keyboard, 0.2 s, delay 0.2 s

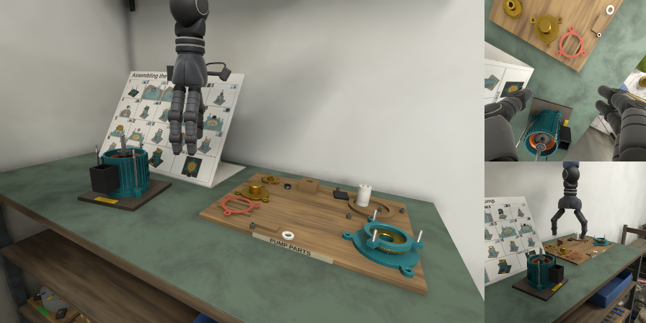R -110 122 549, 0 100 0, -3 0 -100, 118, tips 0 -72 177, 15 69 178, -15 69 178. Base. Camera 303, 1 30 95, 100 -4 0

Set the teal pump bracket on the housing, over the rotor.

> d52 f8 s19 x6 thumb 0 2 0 index 0 -1 0 middle 0 -2 0
